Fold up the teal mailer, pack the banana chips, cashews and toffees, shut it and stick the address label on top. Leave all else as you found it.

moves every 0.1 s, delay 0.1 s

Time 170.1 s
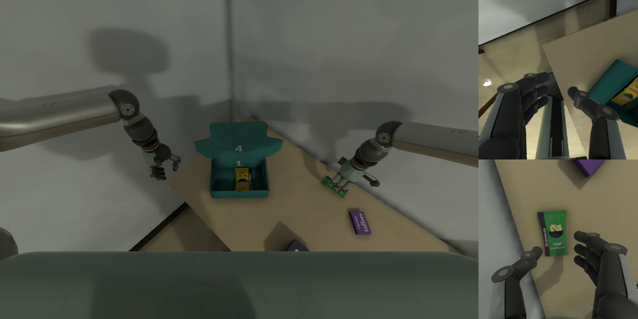C557 R612686331500600500430500428052t500464645i523533647m500534647r477534646e634566279 L431661336504600494592498540030t500525645i523477647m500477646r477477647e379563292 E500557

R499518498
R500509499
R500505500
R500506499
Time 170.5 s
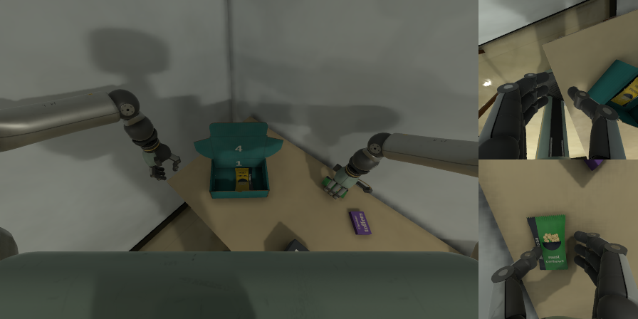C557 R612693331500600501430501429052t500464645i523533647m500534647r477534646e632569280 L431661336504600494592498540030t500525645i523477647m500477646r477477647e379563292 E500557

R499505498
Rt500501500
Ri500501500
hold
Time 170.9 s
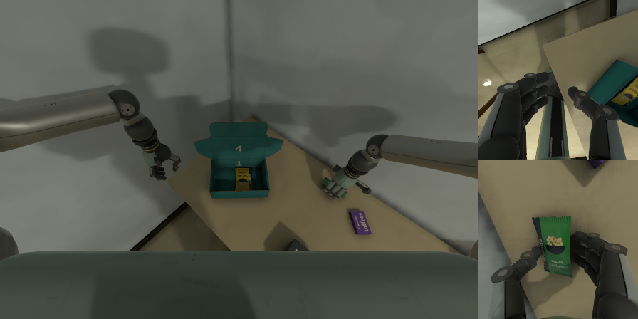C557 R612695331500600501430501429052t500464645i523533647m500534647r477534646e632569280 L431661336504600494592498540030t500525645i523477647m500477646r477477647e380563292 E500557

R500500499500500500500i500499500m500498500r500499500
R501500500t500502500m500499500
R502500501499500501500t500505500i500497500m500497500r500498500
R502500502t500506500r500498500
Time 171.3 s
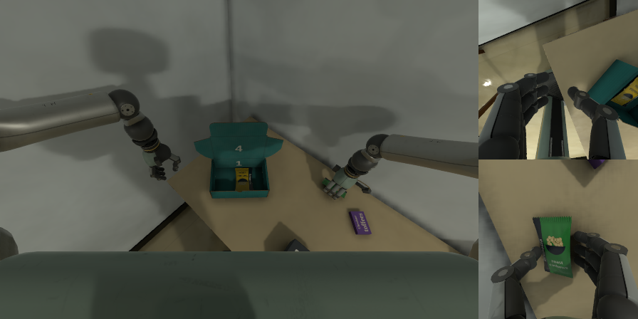C557 R612695331500600500430500429051t500465645i523533646m500534647r477533646e632570281 L431661336504600494592498540030t500525645i523477647m500477646r477477647e380563292 E500557

R502500502t500505499i500497500m500496500r500497500
R502500502499500501500t500505500i500497500m500496500r500496500
R502500502498500502500i500496500
R502499501498500502500t500504500m500496500r500496500
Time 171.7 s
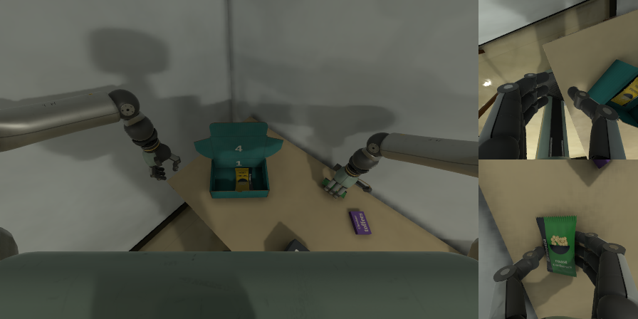C557 R613695332499600499430498429042t500470644i523529646m500530647r477530646e631570282 L431661336504600494592498540030t500525645i523477647m500477646r477477647e380563292 E500557

R502500501498500502500t500505499i500496499m500496499r500496499
R502499501t500506499i500496499m500495499r500495499
R502499501t500506499i500495499m500495499r500495499
R502498502t500506499
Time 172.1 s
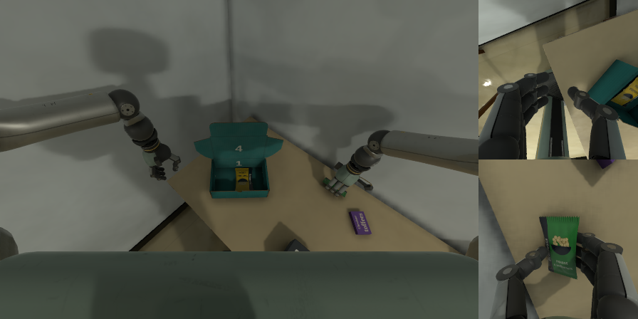C557 R614695333497600497430496429034t500474644i523526646m500526646r477526646e630570282 L431661336504600494592498540030t500525645i523477647m500477646r477477647e380563292 E500557

R503497502t500505499i500496500m500496499r500497500
R504497503t500505499i500496500m500496500r500497500
R504497504m500496500r500497500
R503497504t500504500i500497500m500496500r500497500
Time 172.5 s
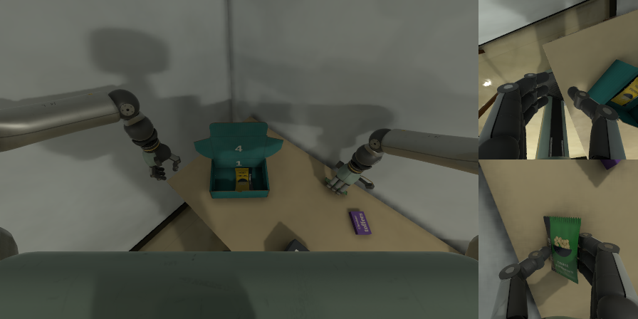C557 R616694334496600497430495429024t500480643i523521646m500521646r477521645e630570283 L431661336504600494592498540030t500525645i523477647m500477646r477477647e379563292 E500557

R503498503i500497500r500497500
R503498502t500503500i500497500m500497500r500497500
R503498502t500503500i500497500m500497500r500497500
R503498503t500504499i500497500m500497500r500497500
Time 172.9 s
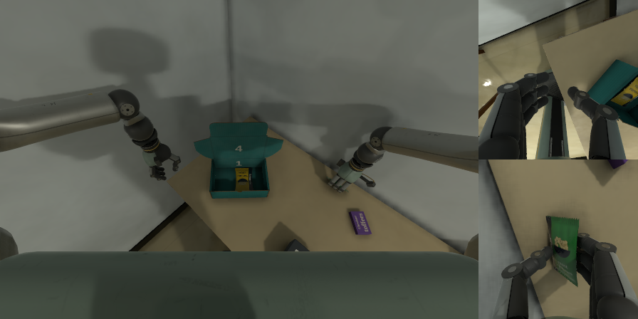C557 R617694336496600497430495429018t500483643i523518646m500519646r477519645e629570284 L431661336504600494592498540030t500525645i523477647m500477646r477477647e379563292 E500557

R502498502i500497500m500497499r500497500
R501498501t500504499m500497499
Ri500497499m500497499r500497499
Rt500504499
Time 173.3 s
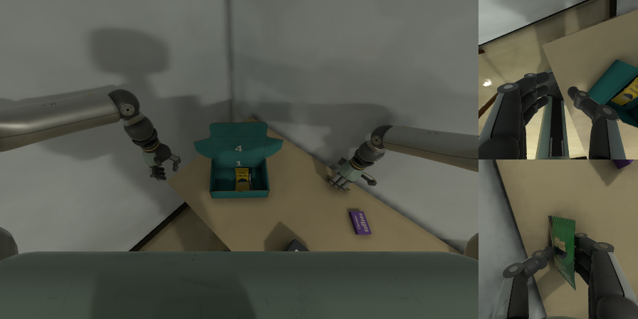C557 R618693337496600497430495429014t500485643i523515646m500516645r477516646e629570284 L431661336504600494592498540030t500525645i523477647m500477646r477477647e379563292 E500557

Rm500497500r500497500
Ri500498500r500498500
R501499500t500504499
R502498501
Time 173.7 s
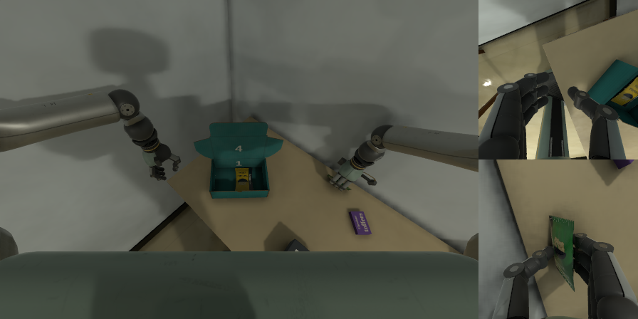C557 R618693337496600497430495429013t500485643i523515646m500515646r477515646e629570284 L431661336504600494592498540030t500525645i523477647m500477646r477477647e379563292 E500557

R502498501i500497499m500497499r500498499
R501498502t500505498r500497499
R502499502
R502499501r500498500
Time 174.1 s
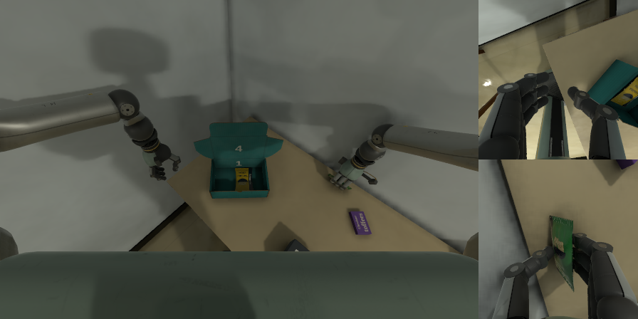C557 R619693338496600497430495429012t500485643i523514646m500515646r477515646e628570285 L431661336504600494592498540030t500525645i523477647m500477646r477477647e379563292 E500557

hold
hold
hold
Rr500497499
R500498500
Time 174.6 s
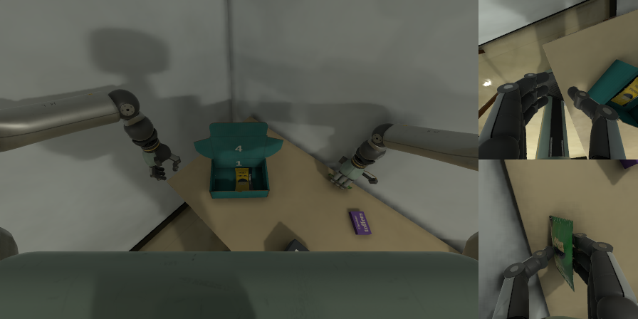C557 R620693338496600497430495429012t500485643i523514646m500515646r477515646e628570285 L431661336504600494592498540030t500525645i523477647m500477646r477477647e379563292 E500557

R501498501
R502499502
R502499501
R502498501
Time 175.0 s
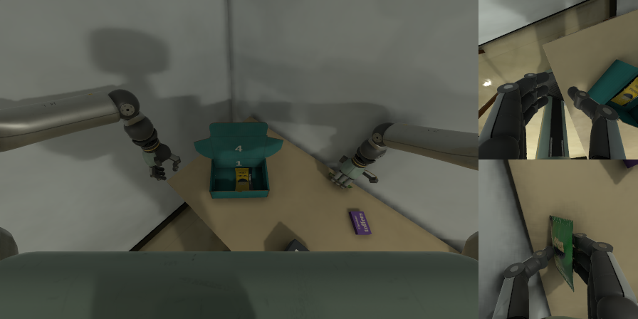C557 R620693339496600497430495429012t500485643i523514646m500515646r477515646e628570286 L431661336504600494592498540030t500525645i523477647m500477646r477477647e380563292 E500557

R503498502
R503498503
hold
hold
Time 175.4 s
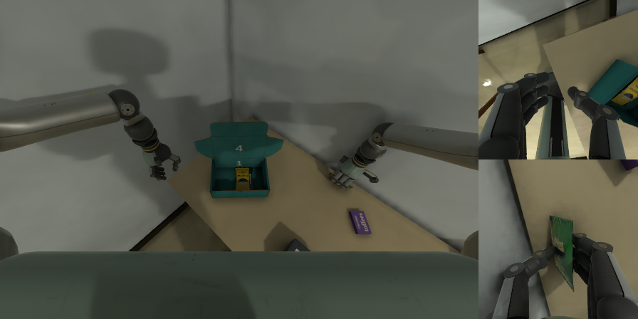C557 R621693340497600496430495429012t500485643i523514646m500515646r477515646e628570287 L431661336504600494592498540030t500525645i523477647m500477646r477477647e380563293 E500557

R502494503
R501488503
R501481502
R500474501i500498500e507483495
R496463497
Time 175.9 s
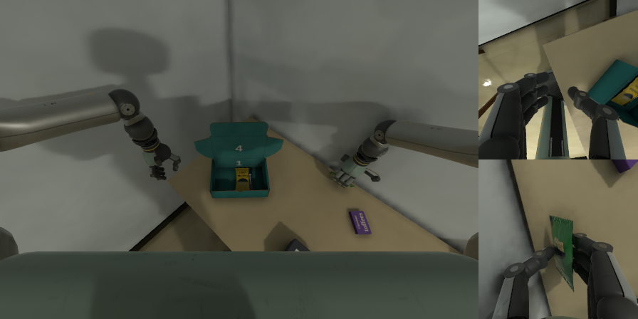C557 R621689339497600496430495429012t500485643i523514646m500515646r477515646e630568285 L431661336504600494592498540030t500525645i523477647m500477646r477477647e380563293 E500557

R490455492500500500500
R479457491500503499500i500497499
R467463494500506499500
R456475498500508499500
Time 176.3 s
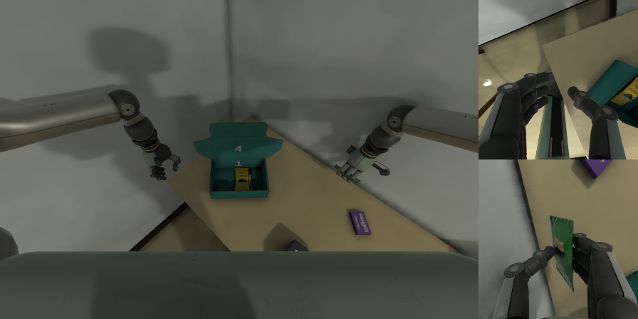C557 R613670337497600498427496432012t500485643i523514646m500515646r477515646e634557278 L431661336504600494592498540030t500525645i523477647m500477646r477477647e379563292 E500557

R450487502500509499500
R448494503500510499500e483499524
R448495503500510499500e480499526
R448495502501511500500e479501526
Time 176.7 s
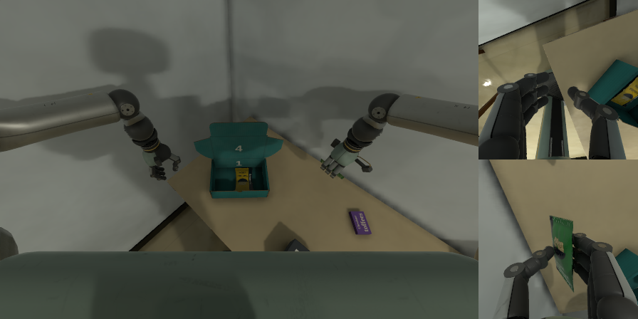C557 R593665339499600499418498443012t500485643i523514646m500515646r477515646e629557287 L431661336504600494592498540030t500525645i523477647m500477646r477477647e380564292 E500557

R448496501501511500500
R448496502501510500500
R448497502501510500500
R449497501501510500500
